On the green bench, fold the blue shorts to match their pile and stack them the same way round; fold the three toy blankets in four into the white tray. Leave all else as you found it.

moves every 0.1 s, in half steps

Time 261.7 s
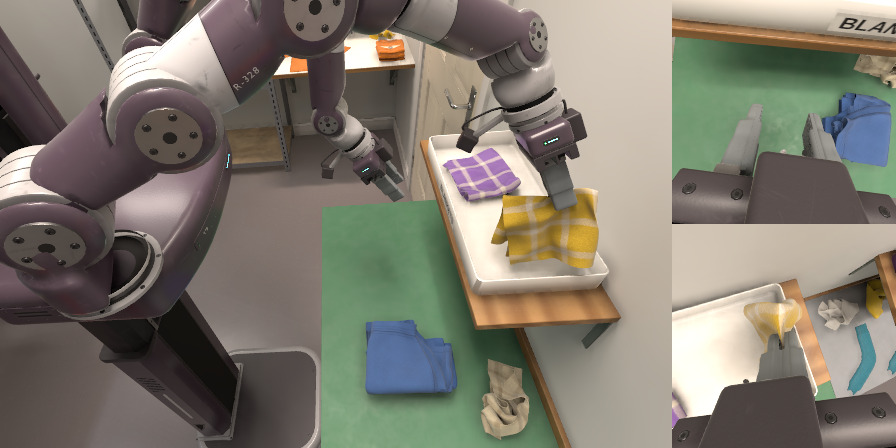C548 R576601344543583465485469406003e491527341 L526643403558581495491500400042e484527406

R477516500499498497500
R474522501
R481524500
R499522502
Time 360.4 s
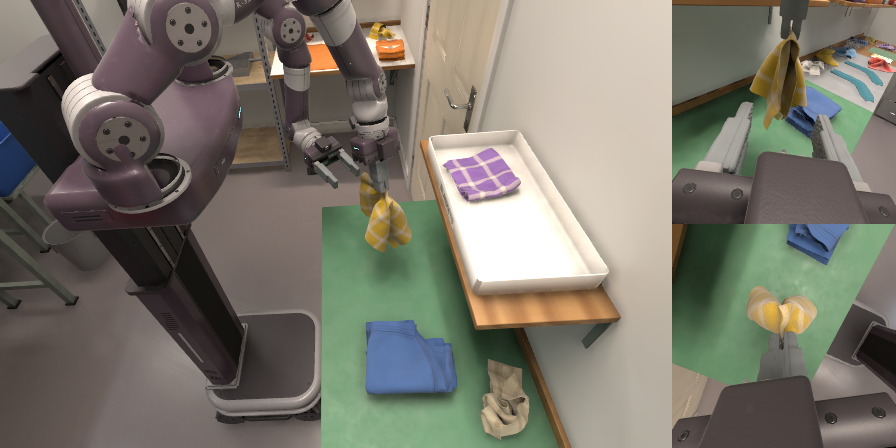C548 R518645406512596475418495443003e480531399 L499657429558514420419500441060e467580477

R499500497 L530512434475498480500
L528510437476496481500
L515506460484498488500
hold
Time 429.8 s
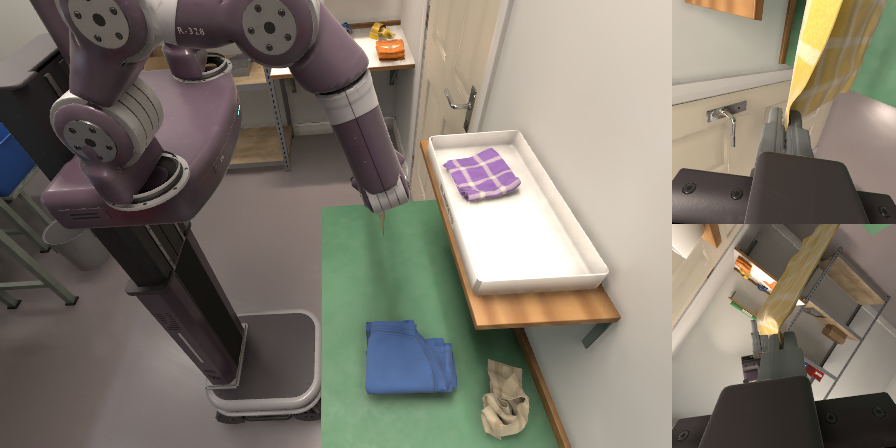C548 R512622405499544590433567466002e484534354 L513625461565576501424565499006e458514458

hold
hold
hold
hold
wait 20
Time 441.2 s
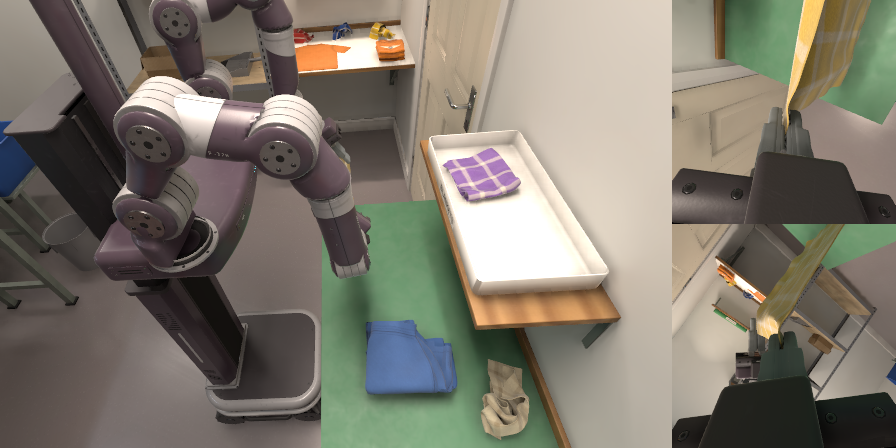C548 R498664405498544590436569465002e480572354 L498667462556583501417556499006e457551460

hold
hold
hold
hold
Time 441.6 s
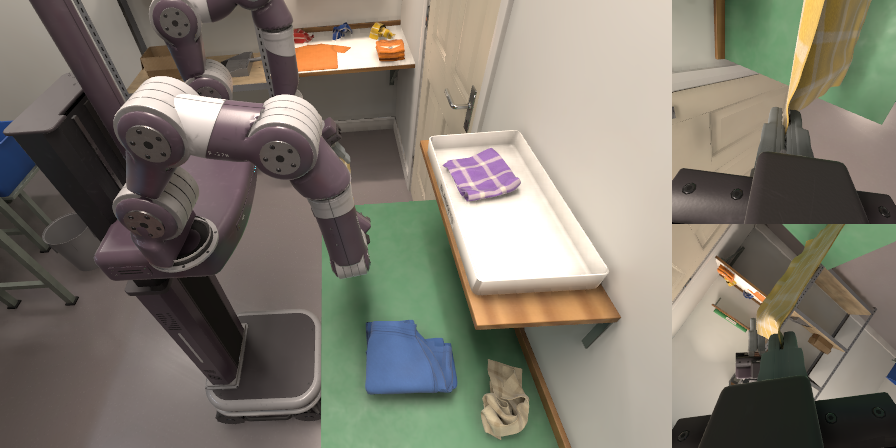C548 R498664405498544590436569465002e480572354 L498667462556583501417556499006e457551460

hold
hold
hold
hold
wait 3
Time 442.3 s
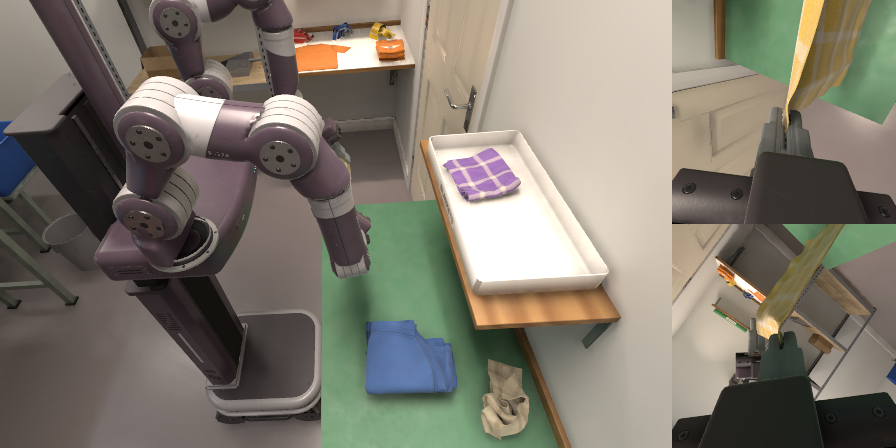C548 R498664405498544590436569465002e480572354 L498667462556583501417556499006e457551460

hold
hold
R504516498 L503516502
R512532495 L512532503
R524536495500502500500 L524536503
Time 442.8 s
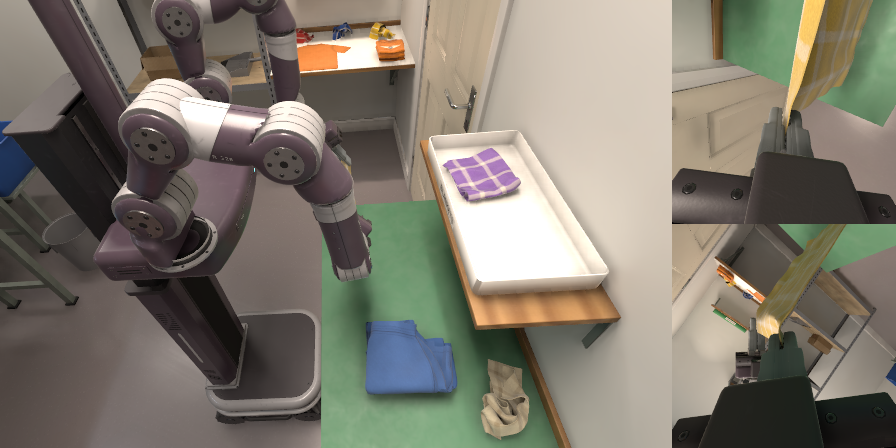C548 R499667405498544590436569465002e482575353 L499671462556583500417556499006e460554460

R532532498 L531532502
R534528497 L534528502
R536524498499500497500 L534524502
R536522498 L535520500
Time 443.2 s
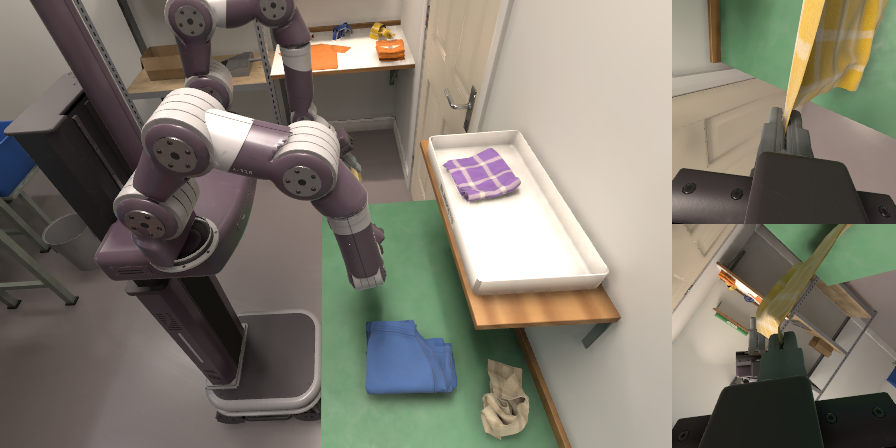C548 R505673405498544590436569466002e486582353 L505677462556583500417556499006e466560460

R538520499 L537520501
R539522497498500499500 L537522501
R536526498 L536526503
R534528497498500496500 L534528502
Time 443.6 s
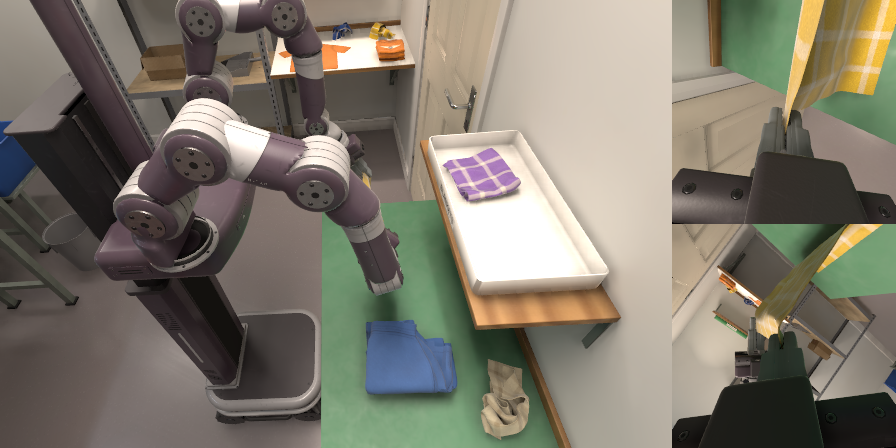C548 R514679405498544590437569465002e489589354 L514683462556583501417556499006e471566460

R533528499 L532528501
R532528498 L532528501
R532530498 L532530501
R533530499497502498500 L532530501
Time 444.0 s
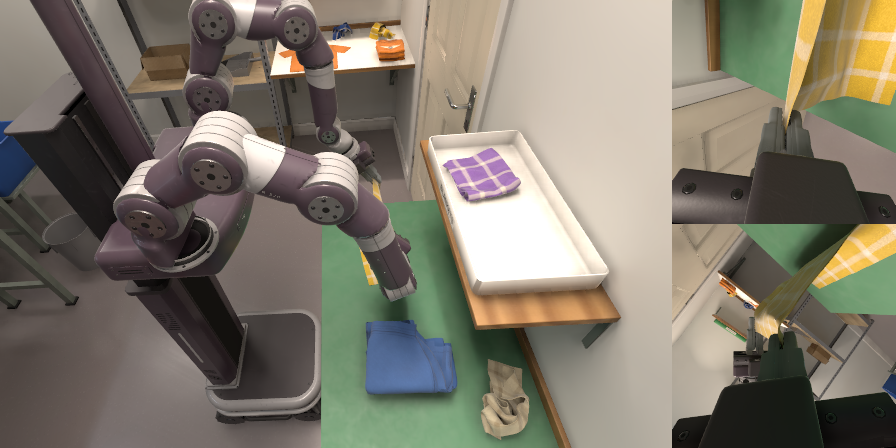C548 R521685405498544590438570464002e492597354 L521689462556583500417556499006e476573460

R533530499497500498500 L531528502
R532528498 L530528501
R532530498499500497500 L530530501
R532530498 L532530501
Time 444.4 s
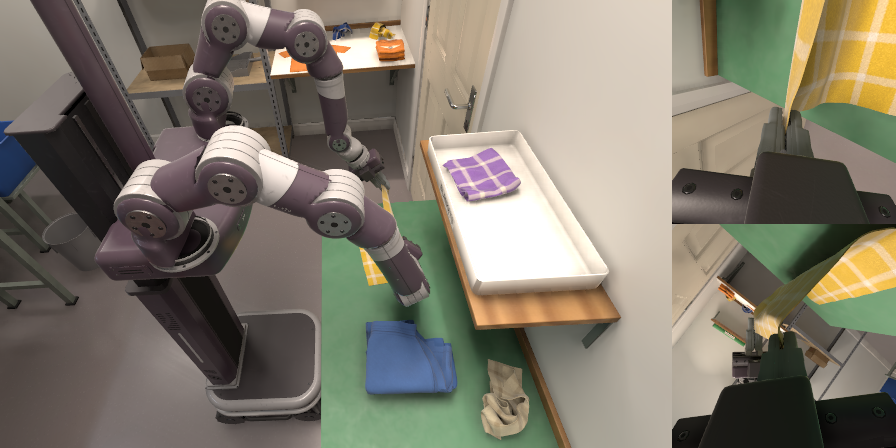C548 R528692405498545589439570463002e494606354 L528696462556583501417556499006e480580460

R532530498497502498500 L532530501
R532530498 L530530501
R529528498497500498500 L530528501
R517518499 L518516501
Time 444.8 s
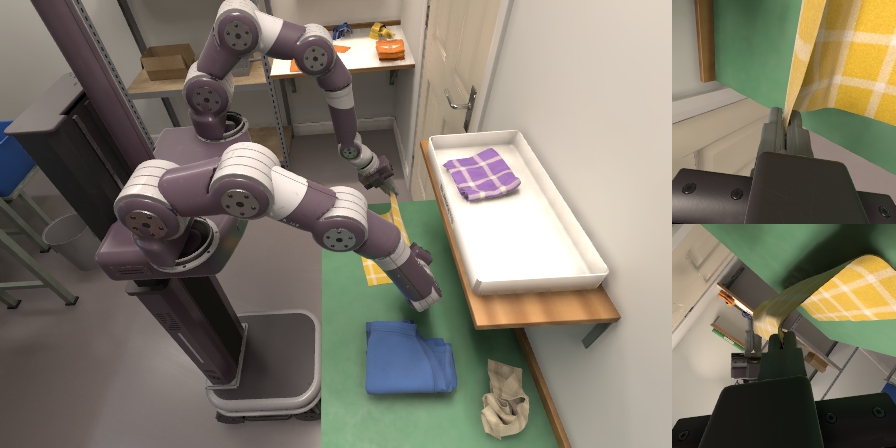C548 R534698405498547588440570462002e495615355 L534703462556583501417556499006e484587460

R507506497 L506504501
hold
hold
hold
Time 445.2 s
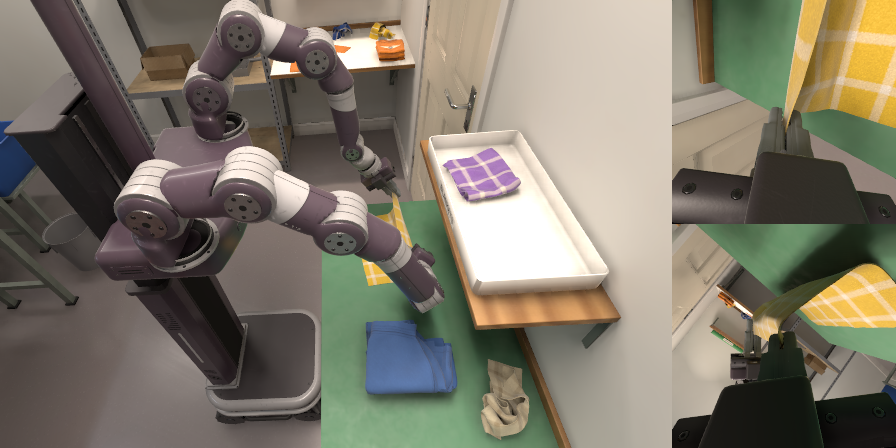C548 R535700405499547588440570462002e495616355 L535703462556583501417556499006e484588460

hold
hold
hold
hold
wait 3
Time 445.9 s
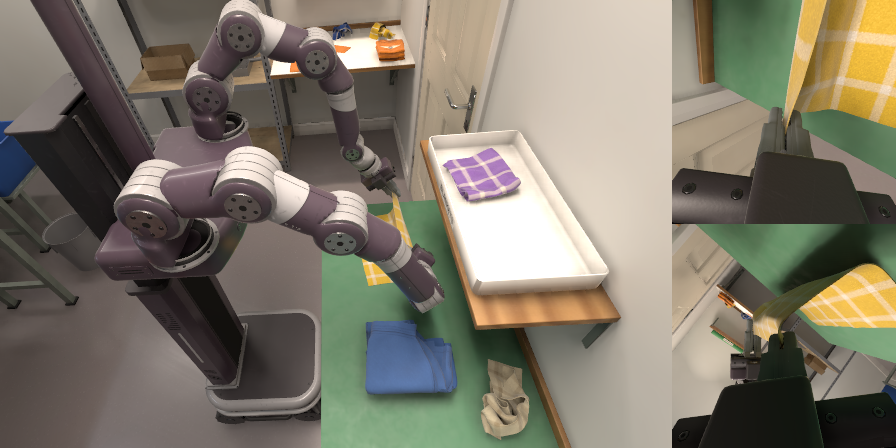C548 R535700405499547588440570462002e495616355 L535704462556583501417556499006e484588460

hold
hold
hold
hold
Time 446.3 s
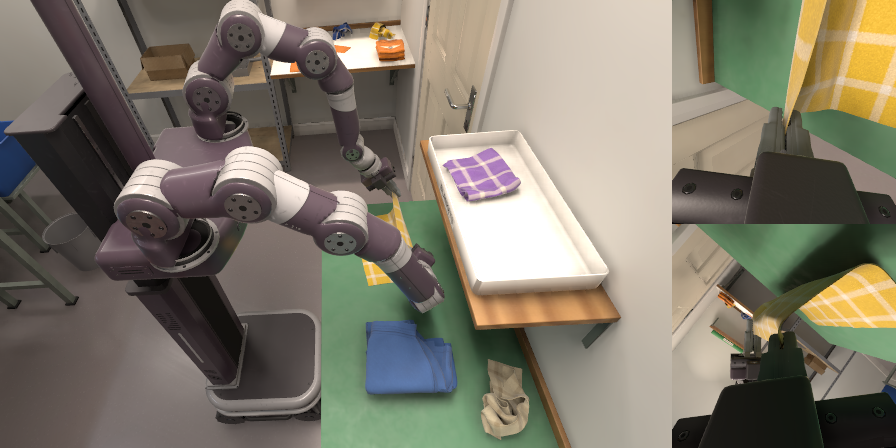C548 R535700405499547588440570462002e495616355 L535704462556583501417556499006e484588460

hold
hold
hold
hold
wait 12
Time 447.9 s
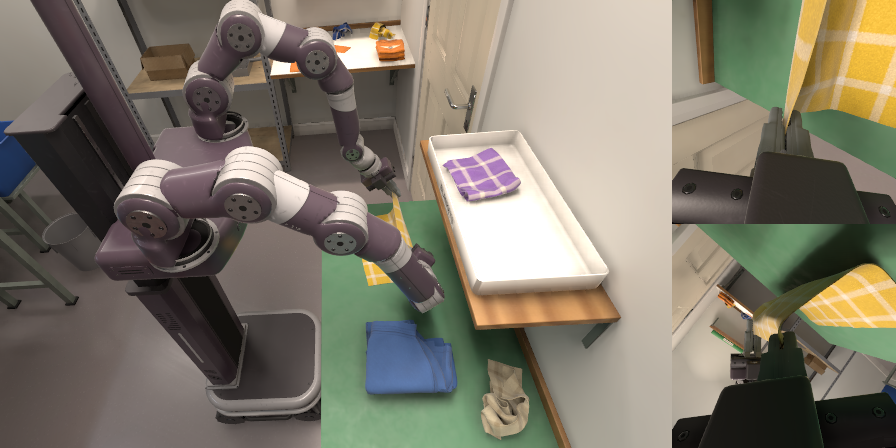C548 R535700405499547588440570462002e495616355 L535704462556583501417556499006e484588460

hold
hold
hold
hold
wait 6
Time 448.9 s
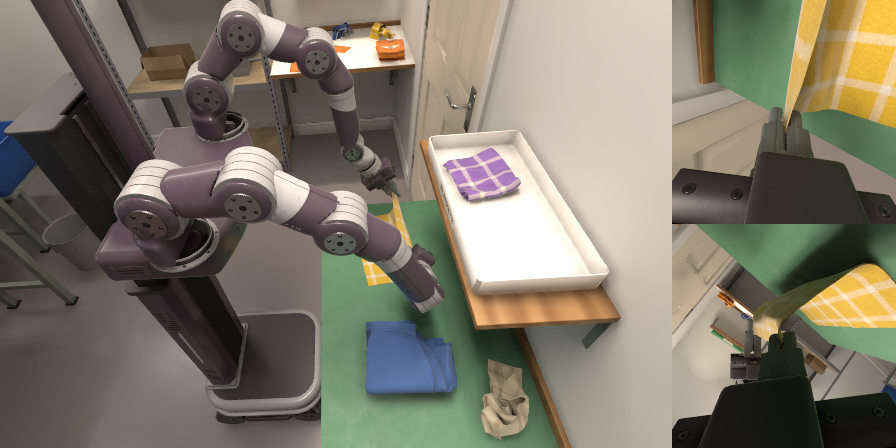C548 R535700405499547588440570462002e495616355 L535704462556583501417556499006e484588460

hold
hold
hold
hold
hold
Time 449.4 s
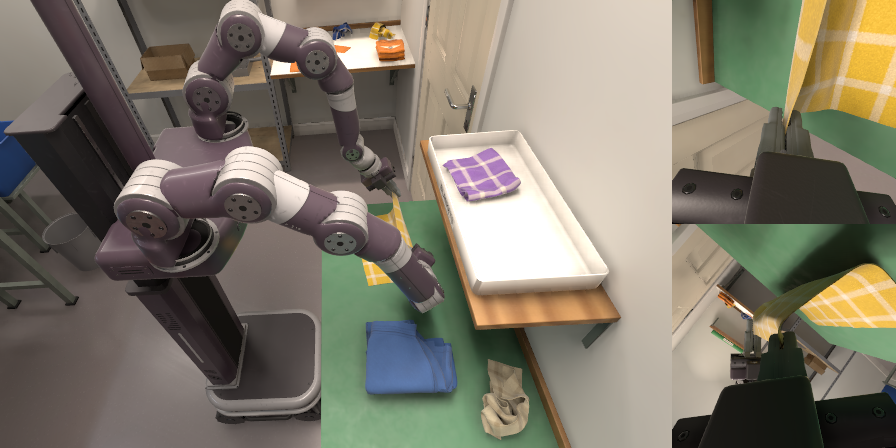C548 R535700405499547588440570462002e495616355 L535704462556583501417556499006e484588460

hold
hold
hold
hold
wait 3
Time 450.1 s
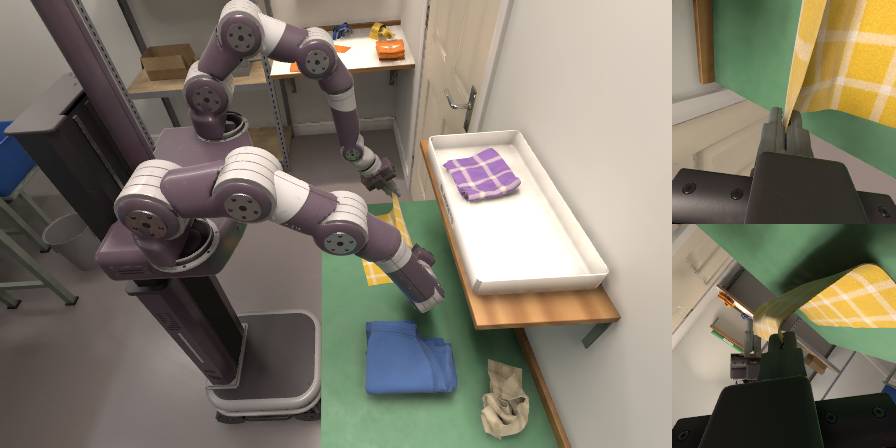C548 R535700405499547588440570462002e495616355 L535704462556583501417556499006e484588460

hold
hold
hold
hold
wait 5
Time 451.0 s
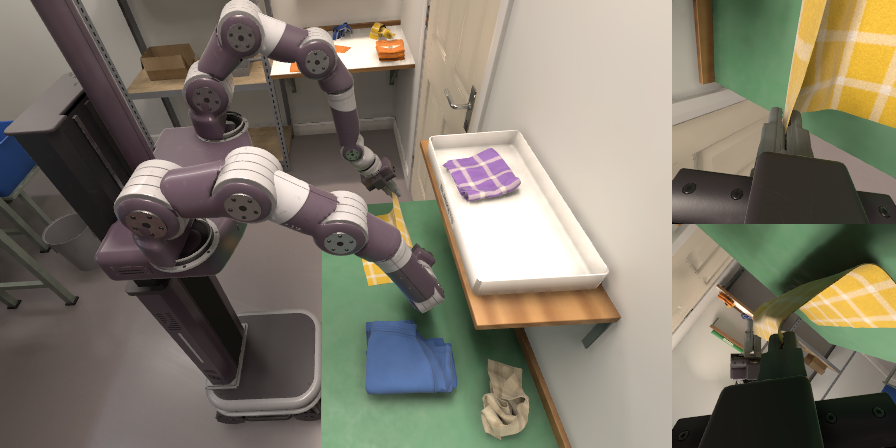C548 R535700405499547588440570462002e495616355 L535704462556583501417556499006e484588460

hold
hold
hold
hold
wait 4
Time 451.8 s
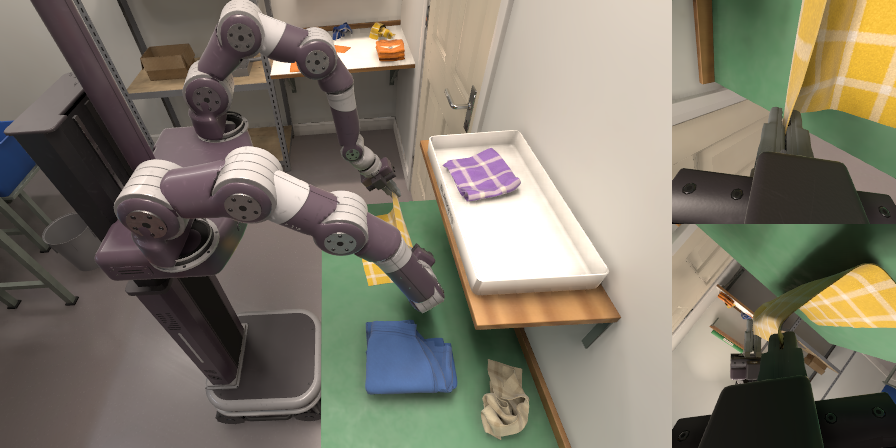C548 R535700405499547588440570462002e495616355 L535704462556583501417556499006e484588460

hold
hold
hold
hold
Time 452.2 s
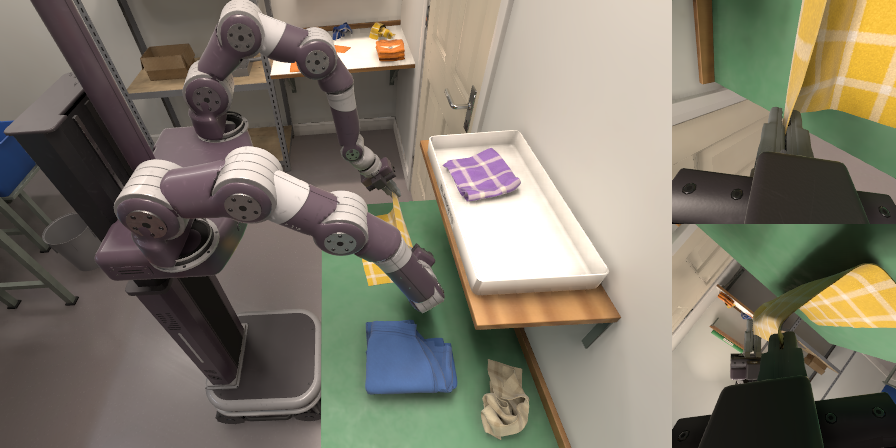C548 R535700405499547588440570462002e495616355 L535704462556583501417556499006e484588460

hold
hold
hold
hold
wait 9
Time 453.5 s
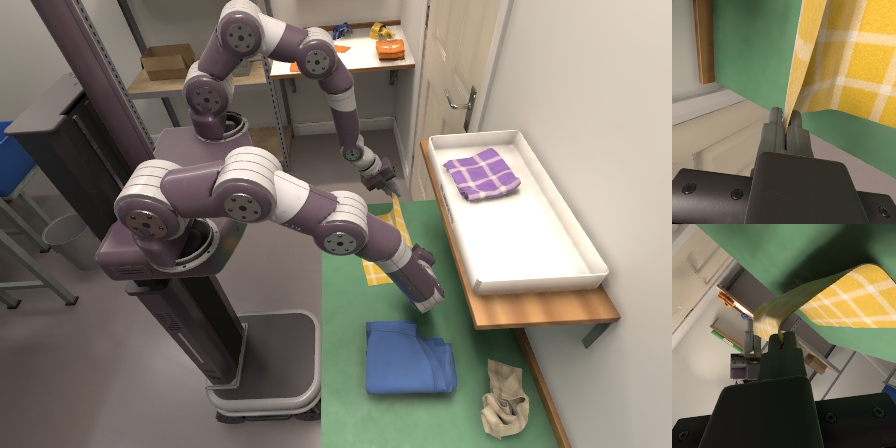C548 R535700405499547588440570462002e495616355 L535704462556583501417556499006e484588460

hold
hold
hold
hold
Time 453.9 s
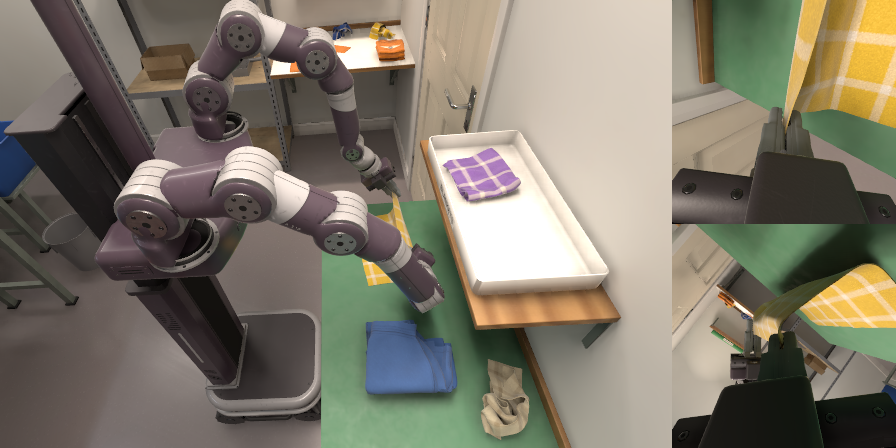C548 R535700405499547588440570462002e495616355 L535704462556583501417556499006e484588460

hold
hold
hold
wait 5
R495498497498496496500 L488498500501496498500
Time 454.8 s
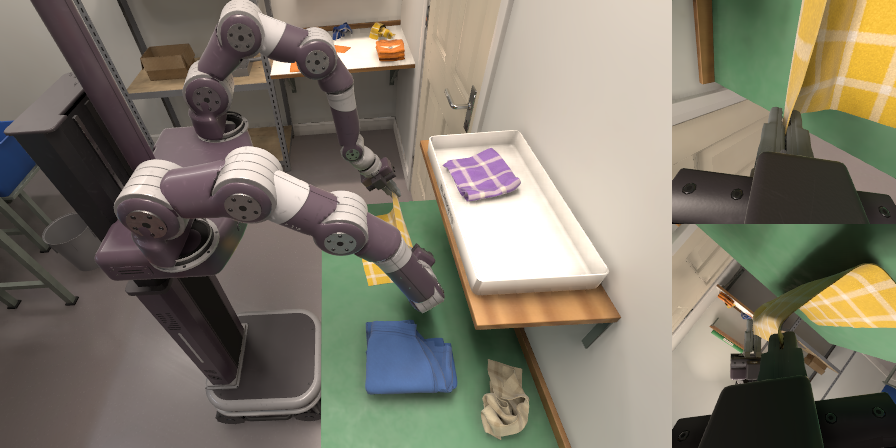C548 R535700405499547588440570462002e495616355 L535704462556583501417556499006e484588460

R490500497496492495500 L478500498501494494500
R488502497494490494500 L473502498501492491500
R485502498495490492500 L473504498501492491500
R483504497495488492500 L473506498500494493500
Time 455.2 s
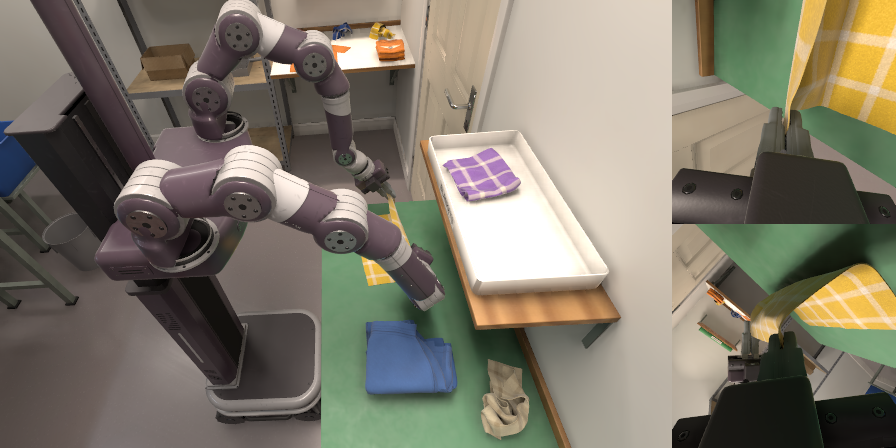C548 R534700405496550587445571457002e495615356 L531704462559580503420559496006e483590458

R484506495492490493500 L473506495501494491500
R482508494493490491500 L472508493501494491500
R481510493493490491500 L473510491502496492500
R478514489493492491500 L471514490502498492500
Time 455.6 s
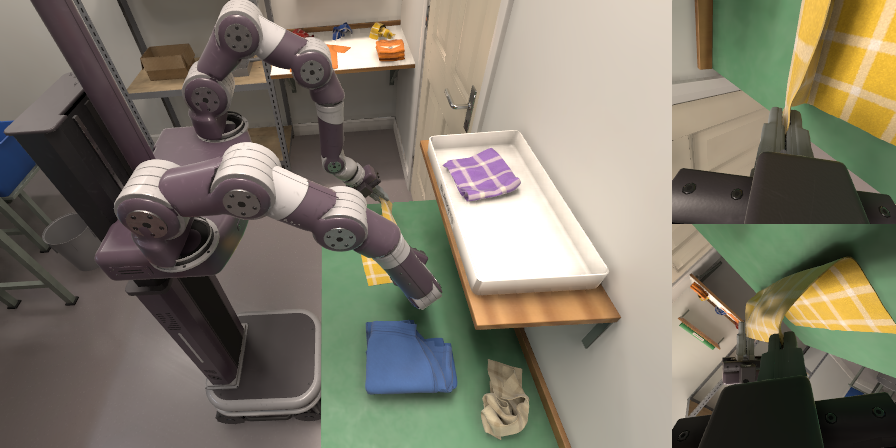C548 R530702404492554584453572449002e495614356 L525706461564577506424564493006e482593456

R478516489493492491500 L473516491502496489500
R477516491493492491500 L473516491500496488500
R476516493493490491500 L474518494501498491500
R475518495494492490500 L475518495501500491500
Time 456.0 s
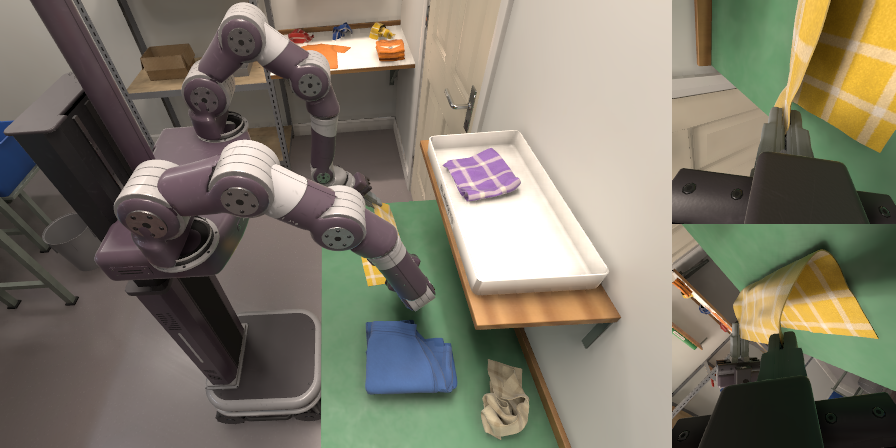C548 R526706403490558581461573444002e494614356 L520710459569572508429570492006e480599454

R477518496494492490500e487504502 L473520495502498489500
R474520496494492490500 L473520495502498489500
R474522496494492490500 L474522496501498491500
R476522497496494491500 L477522496500500493500
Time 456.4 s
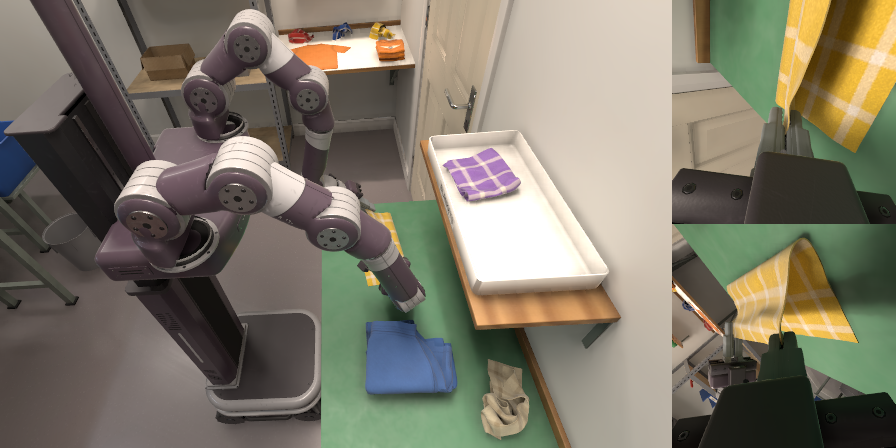C548 R521711402490561578470573439002e492615356 L515715458574567510433574492006e479607452

R476524497495494492500 L476524497501500494500
R476524497495494492500 L476524497501500494500
R476524497497494493500 L476524497501500494500
R485516498498496496500 L485514498
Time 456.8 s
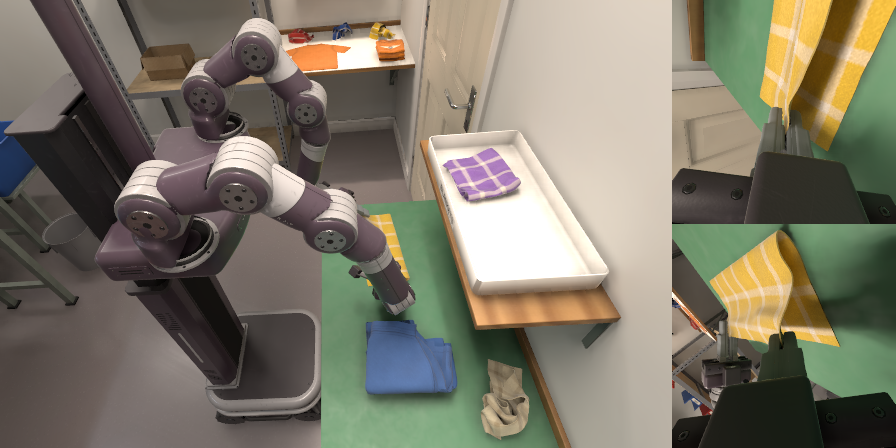C548 R516716401490564577476573436002e491617357 L510720457576564510437577492006e477615451

hold
R498498499498500499500
hold
hold
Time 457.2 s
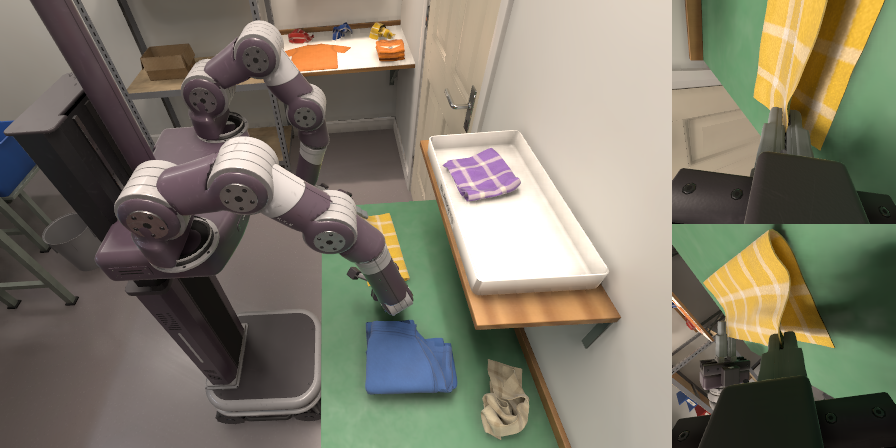C548 R516717401490564576477573435002e491617357 L510721457577563510437577492006e476616451

hold
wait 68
R497508501496498495500 L499502502
R496518500491494492500 L499506502
R497524498488496493500 L497508501
